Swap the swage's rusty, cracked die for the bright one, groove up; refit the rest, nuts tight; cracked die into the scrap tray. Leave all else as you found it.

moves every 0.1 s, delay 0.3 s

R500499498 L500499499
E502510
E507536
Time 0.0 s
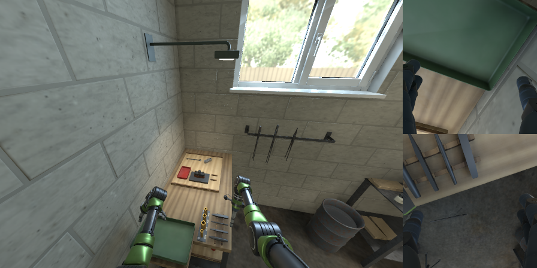C529 R552718380498600504543497590126t500425646i512574647m488574647e556639310 L423714371500600504401501489126t500575645i512426647m488426647e441651283 E494529

E514568
E520595
E521602
E518586
E511554
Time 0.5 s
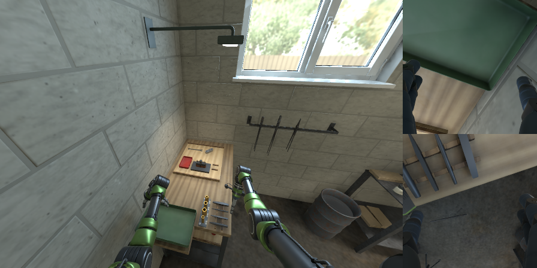C535 R556716380498600504545497589126t500425646i512574647m488574647e557637309 L426712373500600504400501491126t500575645i512426647m488426647e442649285 E495535

hold
hold
hold
hold
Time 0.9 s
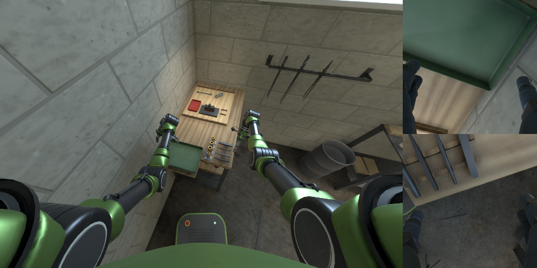C556 R566709380499600505551497586126t500425646i512574647m488574647e563629310 L437705382501600504400501499126t500575645i512426647m488426647e447642294 E500556

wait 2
R491499497504502501500t500503500i500498500m500498500 L498498495503494496500t500495500i500505500m500505500
R483499495507504503500t500508503i500494502m500494502 L497496491506488492500
R474498491510506504500t500503500i500497500m500497500 L495494485510480486500t500495500i500505500m500505500
R471496488511506505500t500507502i500495502m500495502 L493493481513475483500t500496500i500504500m500504500
